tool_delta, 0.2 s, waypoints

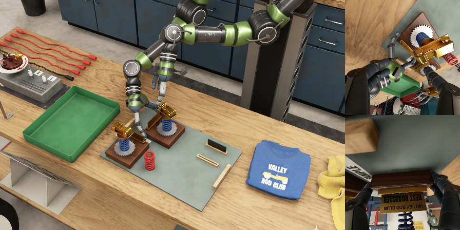R -85 1198 1142, 56 73 -38, 56 0 83, 116, tips 0 -69 146, 12 64 147, -12 64 147. L -65 1043 1163, -28 96 -2, 9 0 -100, 72, tips 0 54 146, 12 -35 147, -12 -34 146. Base. Camera 1232, 0 71 71, 100 1 0

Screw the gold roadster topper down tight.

R501499501500500500485t500524505i500476503m500475503 L498501495498495476495t500498499i500502500m500502500 B500500500
